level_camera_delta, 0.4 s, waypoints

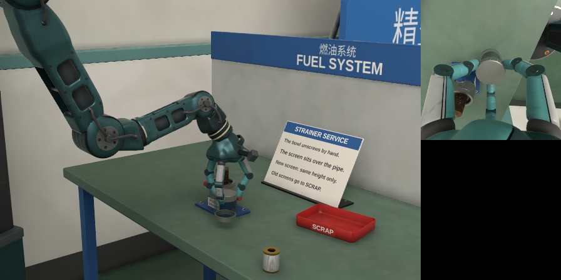R 37 474 1301, -1 100 0, -97 -1 -24, 49, tips 0 -33 152, 29 16 152, -28 16 151. Base. Camera 567, 0 25 97, 100 0 0

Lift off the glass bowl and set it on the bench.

R500504501500500500485t500519493i476486489m522486489 B500500500
